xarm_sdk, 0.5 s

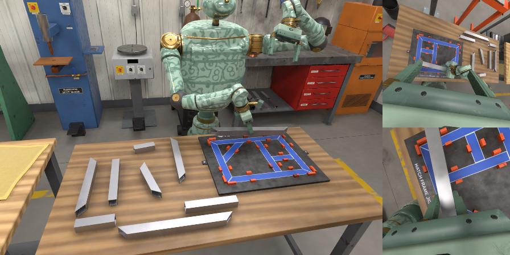R 422 114 99, 5 42 -91, 99 -14 0, 32. L 407 210 456, 51 -26 -82, -10 -97 24, 110. Base. Camera 1352 -378 739, -83 17 -54, 18 98 3
right.set_servo_cartesian([421.9, 113.6, 98.9, -179.7, -24.8, 81.9])
right.set_gripper_position(246)
left.set_servo_cartesian([407.1, 209.7, 455.7, 163.8, -31.2, 2.4])
left.set_gripper_position(850)
base.move(0.0, 0.0, 0.0)

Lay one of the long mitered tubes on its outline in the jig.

right.set_servo_cartesian([394.3, 119.7, 94.4, -179.2, -24.7, 89.0])
right.set_gripper_position(10)
left.set_servo_cartesian([407.0, 209.5, 455.8, 163.8, -31.2, 2.4])
